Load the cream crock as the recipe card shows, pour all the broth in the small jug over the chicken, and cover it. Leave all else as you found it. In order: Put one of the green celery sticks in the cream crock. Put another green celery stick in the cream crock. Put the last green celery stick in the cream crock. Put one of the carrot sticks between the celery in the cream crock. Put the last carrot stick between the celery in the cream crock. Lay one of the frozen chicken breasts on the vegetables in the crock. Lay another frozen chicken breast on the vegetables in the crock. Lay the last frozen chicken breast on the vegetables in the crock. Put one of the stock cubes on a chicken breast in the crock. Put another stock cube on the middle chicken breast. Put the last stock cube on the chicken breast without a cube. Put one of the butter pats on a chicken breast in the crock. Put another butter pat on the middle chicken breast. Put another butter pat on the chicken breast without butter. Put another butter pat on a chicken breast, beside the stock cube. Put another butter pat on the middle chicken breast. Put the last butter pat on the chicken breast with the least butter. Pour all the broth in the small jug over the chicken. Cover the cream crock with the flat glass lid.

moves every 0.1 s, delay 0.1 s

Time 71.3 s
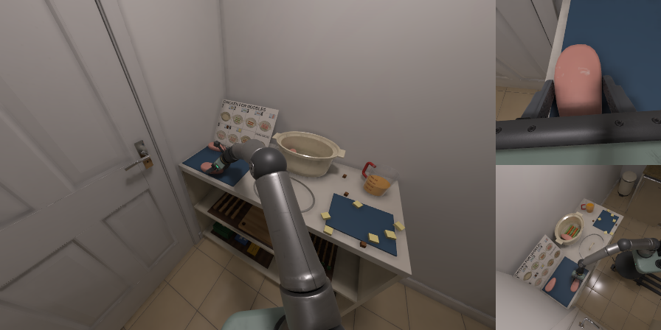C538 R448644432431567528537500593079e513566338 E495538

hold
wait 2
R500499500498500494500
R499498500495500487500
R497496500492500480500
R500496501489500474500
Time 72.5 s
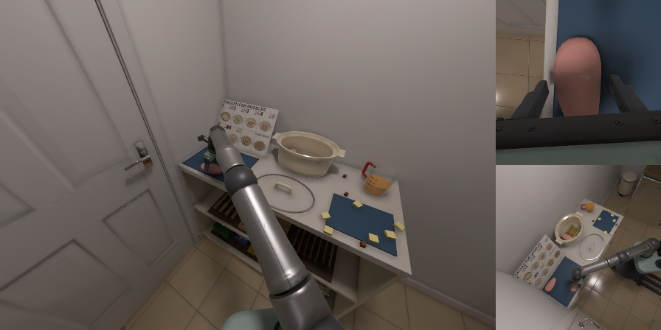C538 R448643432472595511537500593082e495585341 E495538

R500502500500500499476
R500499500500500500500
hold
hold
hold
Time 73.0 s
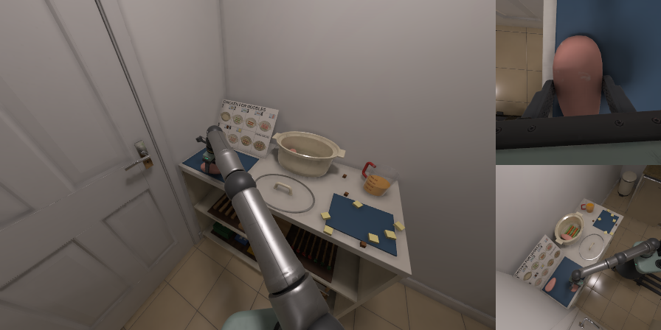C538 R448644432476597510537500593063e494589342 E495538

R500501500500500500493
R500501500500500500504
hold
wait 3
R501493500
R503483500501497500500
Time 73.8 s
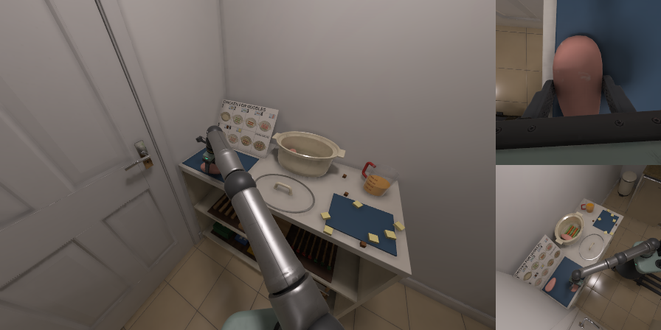C538 R448644432476597510537499593063e494589342 E495538

R513472502505487498500
R525465503508477495500
R535466504509468493500
R541469505510462491500
R543471505511460490500
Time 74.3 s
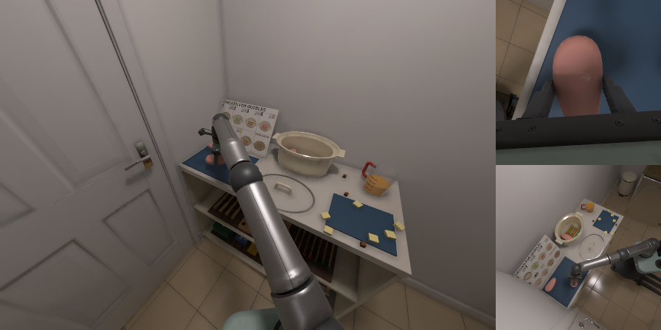C538 R460628434480597513497486599063e499579340 E495538

R543471505510460490500
R543471505509460490500
R543472506509460489500
R543471505509460489500
R542472505508460488500
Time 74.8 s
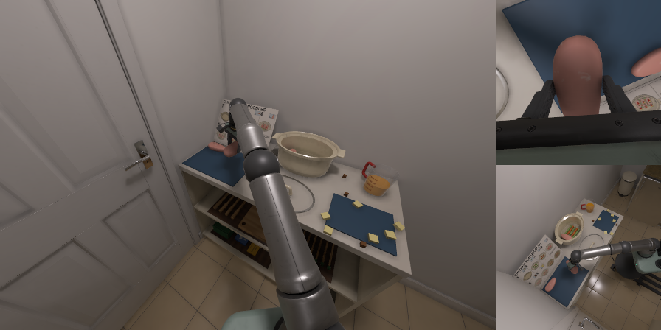C538 R484612437487597519426478564063e509567338 E495538

R543474505507460487500
R542477505506459487500
R543480505505459487500
R543484505505460487500
R542487505505460486500
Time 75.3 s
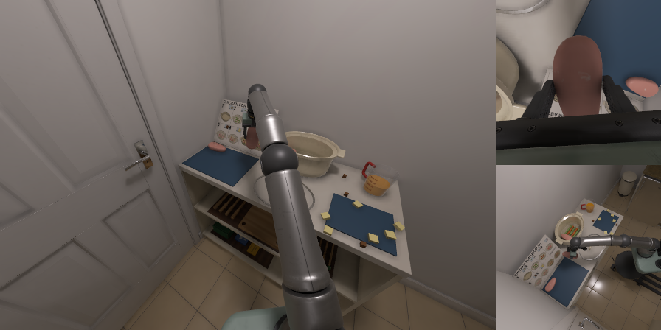C538 R508599439494597523401497490063e520563338 E495538

R543490505504460486500
R543493506503460485500
R543496506503460485500
R542499505502461485500
R543501505501461484500
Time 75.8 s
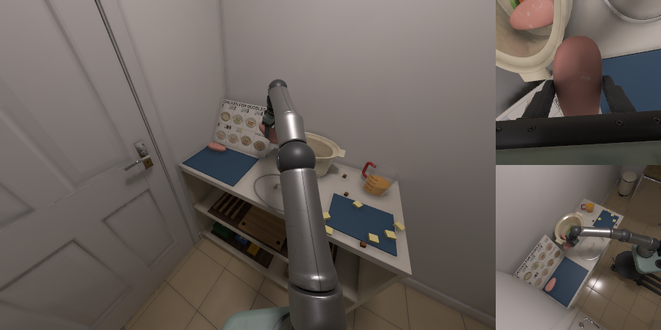C538 R532596442501596528439523424063e531561338 E495538

R542505506500460484500
R542506505500460484500
R543506505500460483500
R543506505499461483500
R542507505498461483500
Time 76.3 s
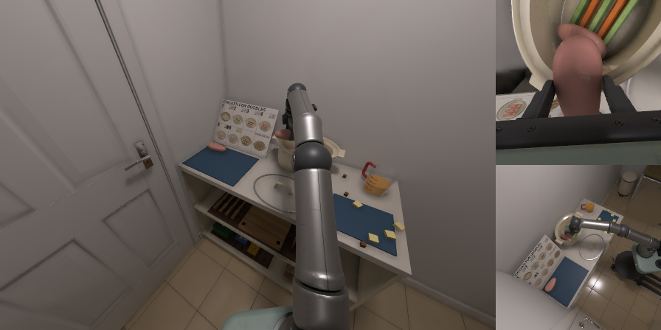C538 R556599445509594532517530406063e542562339 E495538

R542506505497461483500
R541505505497462483500
R539506505497465483500
R529504503498474487500
R518502502498484492500
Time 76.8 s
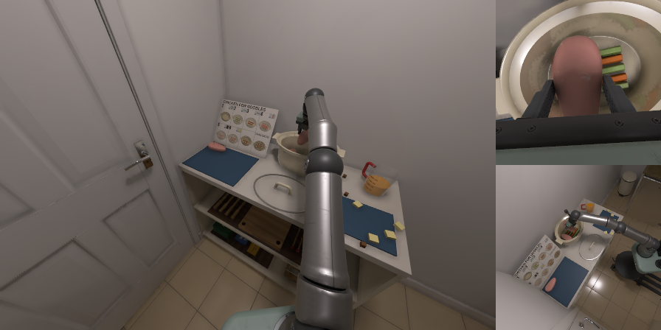C538 R577602448515593534576511436063e552568341 E495538

R508501501499492496500
R502500501
hold
hold
hold
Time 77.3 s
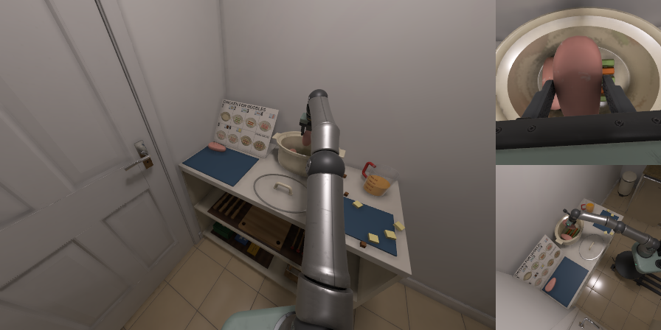C538 R582603448517592535586504449063e554571342 E495538

hold
R500508500499500500500
R500519499497500501500
R501534499495500501500
R502544499494500501500
R501548499494500502500
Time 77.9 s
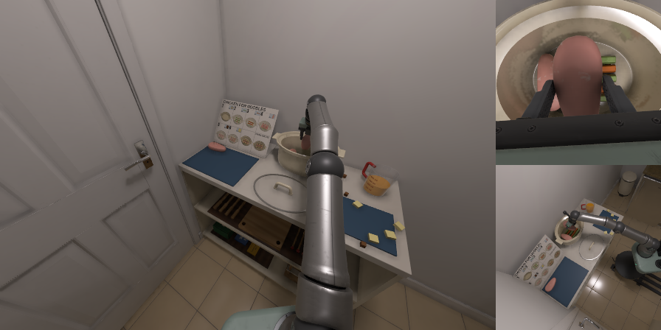C538 R582611448516594531586503449063e555573343 E495538

R501547499494501502500
R501540498495501501500
R500531499
R498521500
R497515502500500500510
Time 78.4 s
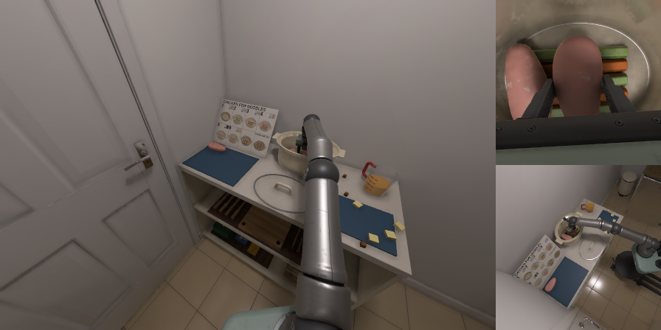C538 R583635448514597522585500448063e556581346 E495538

R497507502500500500504
R499503500
hold
R500500500
hold
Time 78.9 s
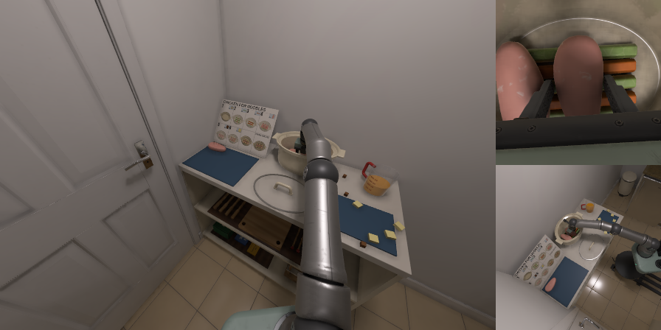C538 R582639448514597522585500448067e556581346 E495538

hold
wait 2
R500491500
R500480500
R500463500503499500500
R499450500505500499500
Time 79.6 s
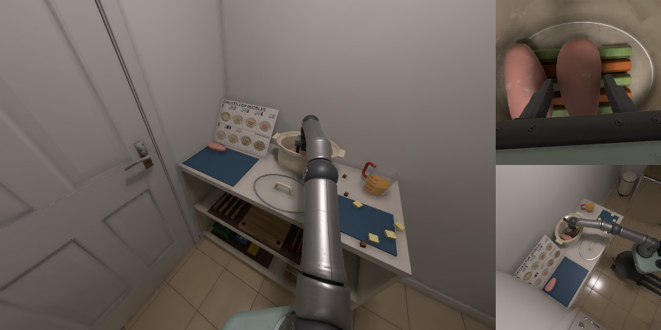C538 R582633448514596523586500448067e556582346 E495538

R497440500507504500500
R491441502509509503500
R480449504511520510500
R469459506512531517540
R464468508511536522540
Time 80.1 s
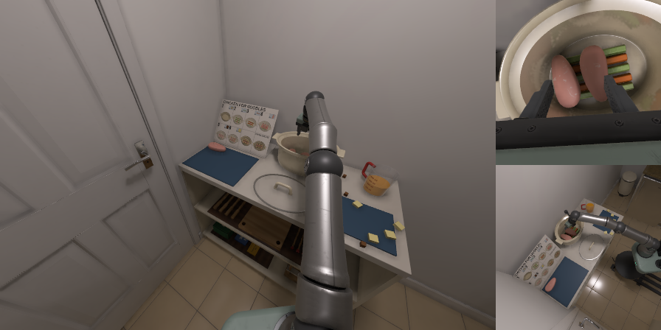C538 R575603450512592536570518431067e553570342 E495538

R464472508510537524540
R464479508508536524510
R464483508507536525500
R464487507506536527500
R464493508505536528500
